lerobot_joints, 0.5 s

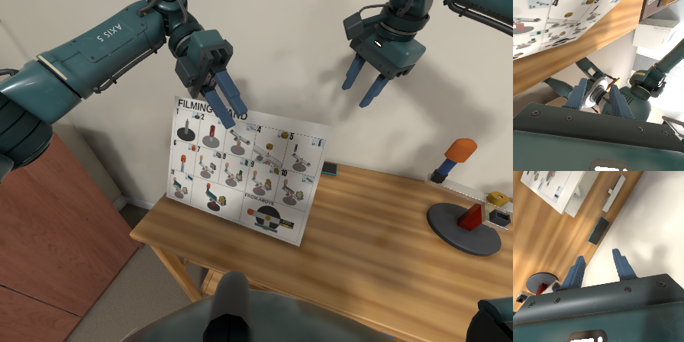R joints 115 51 -92 91 -83 92 -71, 528 -270 314, 31 5 -95, 88 36 30, 50. L joints 94 15 -71 61 -46 106 13, 444 1 317, -58 -47 -67, -51 -43 74, 42. Torso joints 355. Base. Head -6 43. Camera 112 -7 488, 73 -7 -68, -10 -100 0
{"right_j1.pos": 115.5, "right_j2.pos": 51.2, "right_j3.pos": -92.4, "right_j4.pos": 91.3, "right_j5.pos": -83.1, "right_j6.pos": 91.7, "right_j7.pos": -70.9, "right_grip.pos": 45, "left_j1.pos": 94.2, "left_j2.pos": 14.8, "left_j3.pos": -71.2, "left_j4.pos": 61.4, "left_j5.pos": -45.7, "left_j6.pos": 106.1, "left_j7.pos": 12.6, "left_grip.pos": 38, "t1.pos": 354.8, "forward.pos": 0.0, "left.pos": 0.0, "turn_left.pos": 0.0, "pan.pos": -5.6, "tilt.pos": 43.0}

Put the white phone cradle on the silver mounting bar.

{"right_j1.pos": 115.5, "right_j2.pos": 51.4, "right_j3.pos": -92.4, "right_j4.pos": 91.4, "right_j5.pos": -83.1, "right_j6.pos": 91.6, "right_j7.pos": -70.9, "right_grip.pos": 45, "left_j1.pos": 94.2, "left_j2.pos": 14.7, "left_j3.pos": -71.2, "left_j4.pos": 61.4, "left_j5.pos": -45.7, "left_j6.pos": 106.1, "left_j7.pos": 12.7, "left_grip.pos": 38, "t1.pos": 354.8, "forward.pos": 7.5, "left.pos": 26.8, "turn_left.pos": 2.5, "pan.pos": -5.5, "tilt.pos": 43.0}
